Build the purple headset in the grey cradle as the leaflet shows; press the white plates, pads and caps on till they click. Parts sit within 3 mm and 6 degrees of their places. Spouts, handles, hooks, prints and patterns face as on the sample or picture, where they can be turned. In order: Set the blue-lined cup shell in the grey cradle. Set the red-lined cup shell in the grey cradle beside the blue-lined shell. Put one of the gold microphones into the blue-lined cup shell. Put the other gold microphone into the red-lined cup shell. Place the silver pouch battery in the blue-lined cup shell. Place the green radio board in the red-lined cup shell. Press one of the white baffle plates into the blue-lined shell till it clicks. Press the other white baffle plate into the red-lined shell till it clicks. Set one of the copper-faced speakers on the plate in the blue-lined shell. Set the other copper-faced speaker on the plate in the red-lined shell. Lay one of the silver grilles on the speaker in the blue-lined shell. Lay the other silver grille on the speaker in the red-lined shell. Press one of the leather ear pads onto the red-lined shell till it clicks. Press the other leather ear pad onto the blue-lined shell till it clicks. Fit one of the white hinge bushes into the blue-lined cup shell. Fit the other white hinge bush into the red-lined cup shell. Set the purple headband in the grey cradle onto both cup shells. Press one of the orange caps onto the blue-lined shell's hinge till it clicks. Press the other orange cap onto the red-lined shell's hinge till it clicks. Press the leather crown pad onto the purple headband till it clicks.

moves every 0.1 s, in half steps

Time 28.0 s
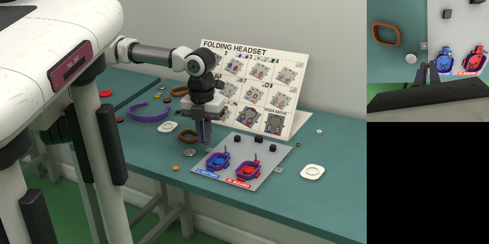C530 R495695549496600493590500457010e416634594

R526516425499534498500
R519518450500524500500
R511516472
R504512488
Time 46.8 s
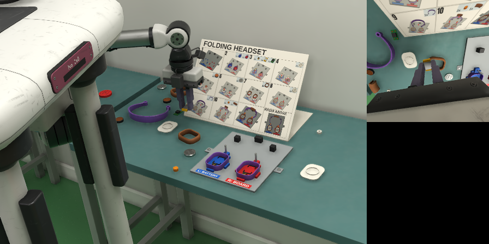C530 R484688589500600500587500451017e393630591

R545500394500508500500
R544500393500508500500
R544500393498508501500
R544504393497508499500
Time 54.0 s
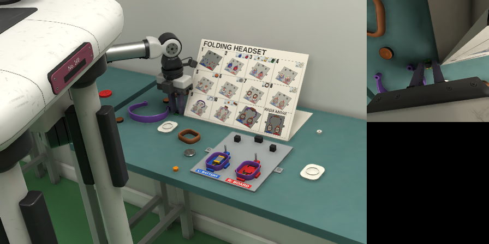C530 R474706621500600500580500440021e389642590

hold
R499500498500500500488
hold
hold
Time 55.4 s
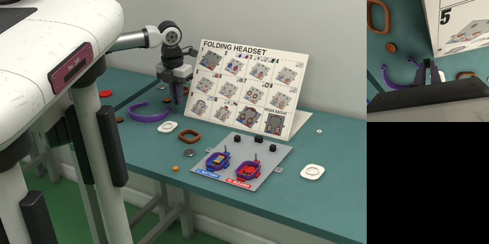C530 R476694617501600500580500440012e389637590

R540444426
R547468411
R548486404
R551496400498498501500
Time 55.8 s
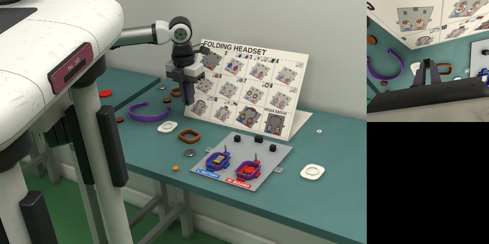C530 R486688599500600500580500440012e394632591

R551498400
R552500402
R552500402
R552500402500500500500
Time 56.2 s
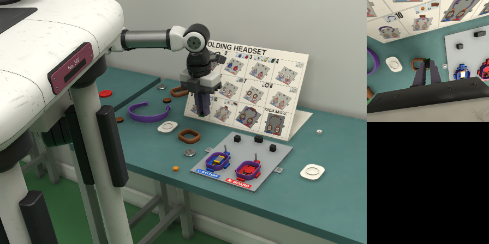C530 R496688578500600500581500441012e405630593

R551500400
R549500401e576502502
R549500401
R551500400
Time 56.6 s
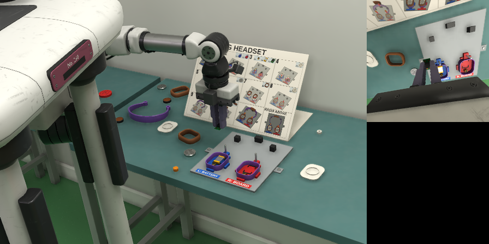C530 R507688557500600500581500441012e421629593

R552502402
R552504402
R550510403
R545524413
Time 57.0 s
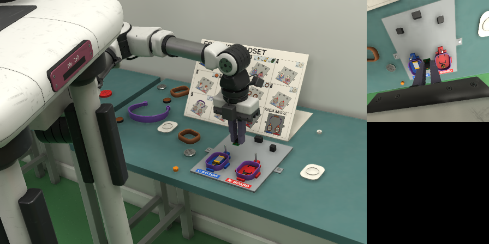C530 R517689537500600500581500441012e441628589

R538540427
R524546452
R513542473
R505528491
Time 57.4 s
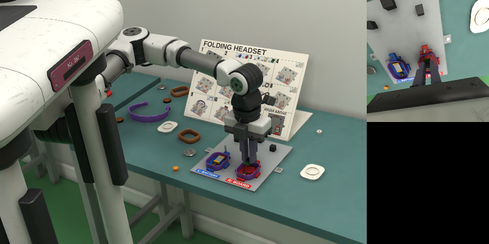C530 R522698528500600500581500441012e452632586

R501516497
R500506500
hold
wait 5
R501502502500498500500
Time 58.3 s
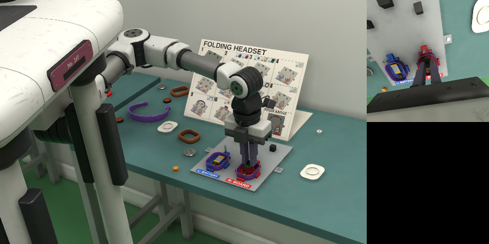C530 R522699528500600500581500441012e452633586

R501504502500496500500
R501508502
R500510500
R500512500
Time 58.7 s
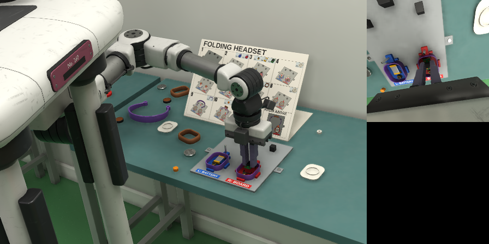C530 R522701528500600500582500442012e452634586

R498512501
R498512501
R500512500
R502510499
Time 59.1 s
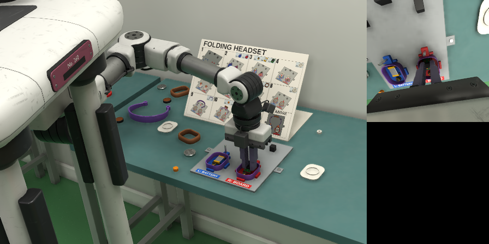C530 R522703528500600500582500442012e452635586

hold
hold
R500500500
R501494502500498500500
hold
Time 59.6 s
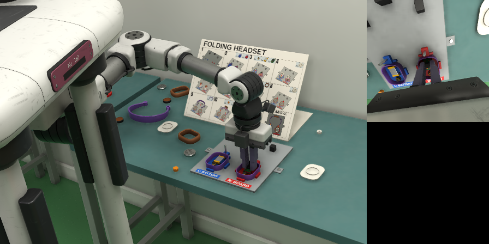C530 R522703529500600500582500443012e452635586

R500496500
hold
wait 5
R500500500500502500500
R501502497
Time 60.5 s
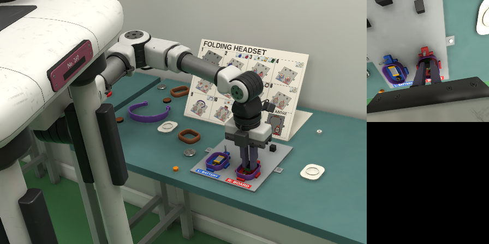C530 R522703528500600500582500442012e452635586

R501508497500502500500
R500510500
hold
R500502500
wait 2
R500500500500500500504
hold
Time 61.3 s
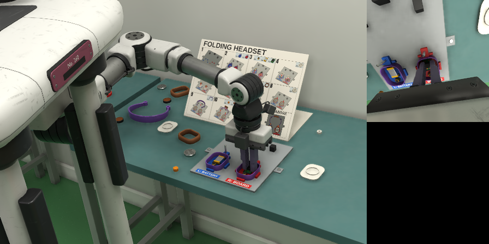C530 R522704528500600500581500442012e452635586

hold
hold
hold
hold
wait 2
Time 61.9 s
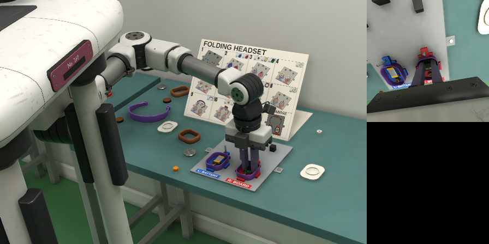C530 R522704528500600500581500442016e452635586

R500484500
R499464503
R487442516
R473434534500500500530
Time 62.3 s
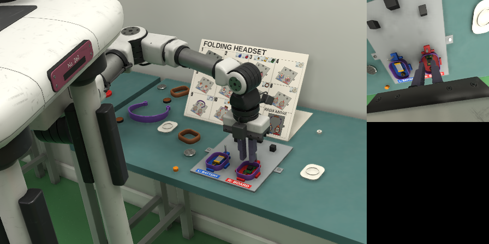C530 R520695530500600500581500442016e451632586

R452446559
R436466579500498500500
R428484591
R427494593
